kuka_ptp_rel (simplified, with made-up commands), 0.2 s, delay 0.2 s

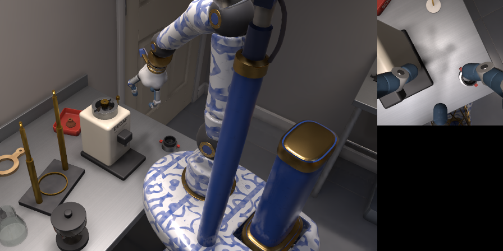R joints -8 0 -21 136 0 25 123, 415 -86 251, 31 -7 -95, -71 -69 -17, 58, tips 0 -37 146, 32 18 147, -32 19 147. Torso joints 582. Base. Camera -325 655 1073, 44 -60 -67, -74 -67 11

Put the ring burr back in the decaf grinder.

PTP_REL {A1 5.08, A2 5.02, A3 0.89, A4 0.51, A5 6.27, A6 -1.77, A7 -16.11}
GRIP(57.6)
